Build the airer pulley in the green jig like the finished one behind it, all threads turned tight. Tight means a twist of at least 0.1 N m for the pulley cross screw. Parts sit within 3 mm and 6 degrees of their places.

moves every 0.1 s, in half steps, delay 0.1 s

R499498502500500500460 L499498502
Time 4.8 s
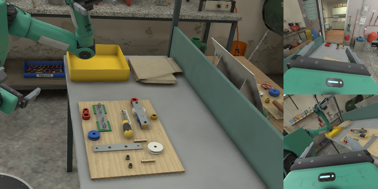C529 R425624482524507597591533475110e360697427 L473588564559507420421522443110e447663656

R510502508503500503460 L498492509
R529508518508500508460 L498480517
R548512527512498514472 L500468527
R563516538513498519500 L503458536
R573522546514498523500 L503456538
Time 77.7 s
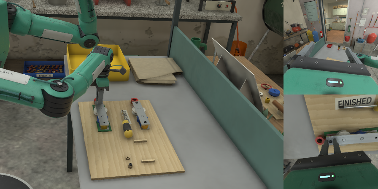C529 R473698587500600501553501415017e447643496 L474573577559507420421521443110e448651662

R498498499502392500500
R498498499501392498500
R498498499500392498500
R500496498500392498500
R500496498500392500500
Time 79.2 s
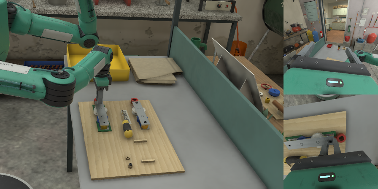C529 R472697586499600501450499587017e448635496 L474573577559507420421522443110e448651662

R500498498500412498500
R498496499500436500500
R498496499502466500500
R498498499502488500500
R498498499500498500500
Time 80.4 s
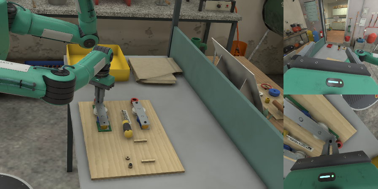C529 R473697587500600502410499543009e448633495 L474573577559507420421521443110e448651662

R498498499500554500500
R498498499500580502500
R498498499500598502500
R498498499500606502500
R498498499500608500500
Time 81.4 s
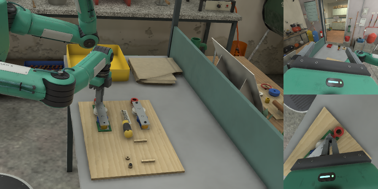C529 R473697586499600501555499584009e448637496 L474573577559507420421522443110e448651662

R498500499500606500500
R498500499500608500500
R498500499500608500500
R498500499500608502500
R498500499500608502500
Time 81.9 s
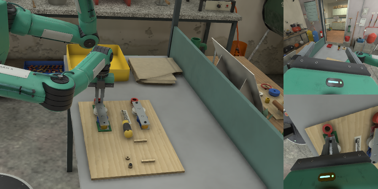C529 R473697586500600501600500496009e447640496 L474573577559507420421521443110e448651662

R498500499500608500500e496520501
R498500499500608500500
R498500499500608500500
R498500499500608500500
R498500499500608500500
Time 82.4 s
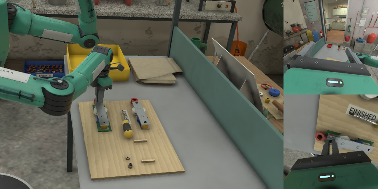C529 R472697587500600501548501412009e447644496 L474573577559507420421521443110e448651662

R498500499500608502500
R498500499500608502500
R497500497500608500500e493528506
R497502497498608500500
R497502497499608502500
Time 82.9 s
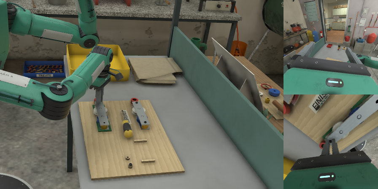C529 R473697587500600502449502414009e445650496 L474573577559507420421521443110e448651662

R497502497500608502500
R497502497500604500500
R497502497498586500500
R497502497499564502510
R497502497500536502508
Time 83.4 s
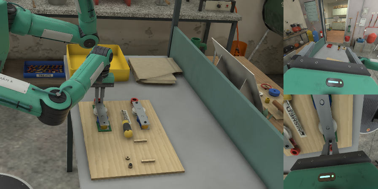C529 R473697587500600502401500488009e444654498 L474573577559507420421521443110e448651662

hold
hold
R496496499500496500500
R498498499500474500500
R498498499500448498500
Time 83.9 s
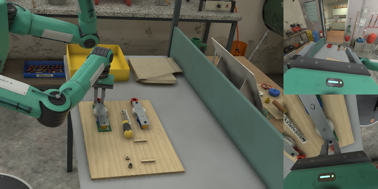C529 R472698587499600502400500495017e444654497 L474573577559507420421521443110e448651662

R500496498500422498500
R498496499500402500500
R498498499500394500500
R500498498502394500500
R498498499502392500500
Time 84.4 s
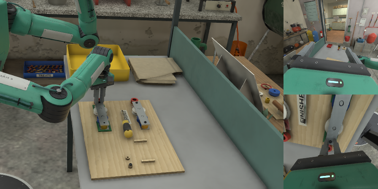C529 R473698587499600501438501422017e445648496 L474573577559507420421521443110e448651662

R498496499501392498500
R498498499501392498500
R498498499500392498500
R500496498500392498500
R498496499500394500500
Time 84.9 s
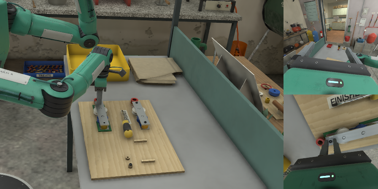C529 R472698587500600501536501407017e447643496 L474573577559507420421521443110e448651662

R498498499500394500500e500496502
R500498498502392500500
R498498499502392500500
R498498499500392498500
R498498499500392498500
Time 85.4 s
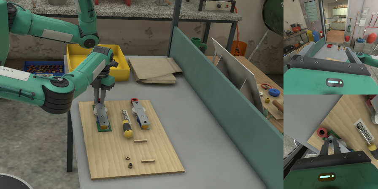C529 R472698586500600502598501482017e447640496 L474573577559507420421521443110e448651662

R498496499502392500500
R498498499502392500500
R500498498500394498500
R500498498500392498500
R498498499500392500500
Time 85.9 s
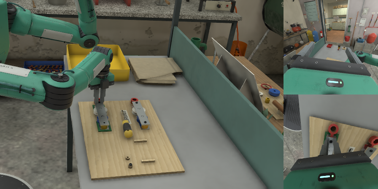C529 R473698586500600501566499575017e448636495 L474573577559507420421521443110e448651662

R498498499500392500500
R498498499500392498500
R498498499500392498500
R498496499500392500500
R498496499500394500500
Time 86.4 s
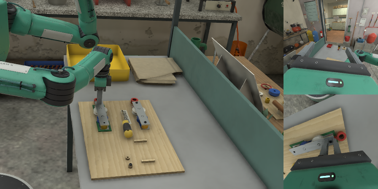C529 R473698586500600501468499595017e448634496 L474573577559507420421521443110e448651662

R498498499501396498500
R498498499501412498500
R498498499500436500500
R498498499500464500500
hold
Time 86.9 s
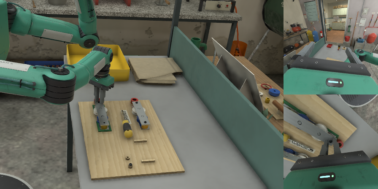C529 R472698587499600502410499544017e448633496 L474573577559507420421522443110e448651662

hold
R498498499500500500483
hold
hold
hold
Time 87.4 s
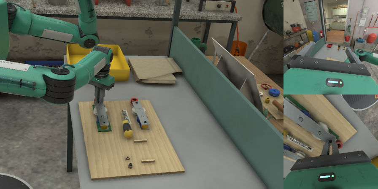C529 R473698586500600502409499542009e448633496 L474573577559507420421521443110e448651662

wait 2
R498498499500526500500
R498498499500554500500
R498498499500580500500e499514502
R498498499500598502500
R498498499500606502500
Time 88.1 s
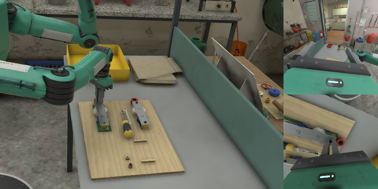C529 R473698586500600501447499585009e448634496 L474573577559507420421521443110e448651662

R498498499500608502500
R498498499500608500500
R498498499500608500500
R498498499500608500500
R498498499500608502500
